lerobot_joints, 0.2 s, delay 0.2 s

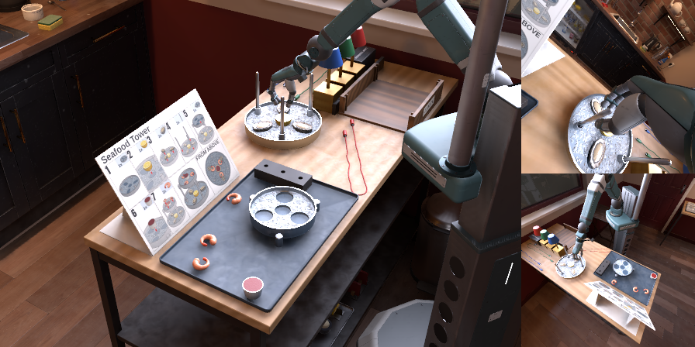R joints -33 37 103 3 0, 558 342 1018, 0 0 -100, 84 54 0, 25, tips 15 27 125, 24 66 125, 6 67 125. Torso joints 744. Base. Camera -990 1106 2016, 73 -33 -60, -41 -91 -1
{"j1.pos": -33.0, "j2.pos": 37.3, "j3.pos": 103.0, "j4.pos": 2.7, "j5.pos": 0.1, "grip.pos": 26, "thumb_x.pos": 15.2, "thumb_y.pos": 27.0, "thumb_z.pos": 124.7, "index_x.pos": 23.9, "index_y.pos": 66.3, "index_z.pos": 125.2, "middle_x.pos": 6.3, "middle_y.pos": 66.8, "middle_z.pos": 125.1, "t1.pos": 744.5, "forward.pos": 0.0, "left.pos": 0.0, "turn_left.pos": 0.0}

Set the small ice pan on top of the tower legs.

{"j1.pos": -34.5, "j2.pos": 31.9, "j3.pos": 102.8, "j4.pos": 9.7, "j5.pos": -2.1, "grip.pos": 39, "thumb_x.pos": 15.2, "thumb_y.pos": 20.0, "thumb_z.pos": 124.7, "index_x.pos": 23.9, "index_y.pos": 74.2, "index_z.pos": 125.2, "middle_x.pos": 6.3, "middle_y.pos": 73.8, "middle_z.pos": 125.1, "t1.pos": 744.5, "forward.pos": -0.3, "left.pos": 0.0, "turn_left.pos": 0.0}
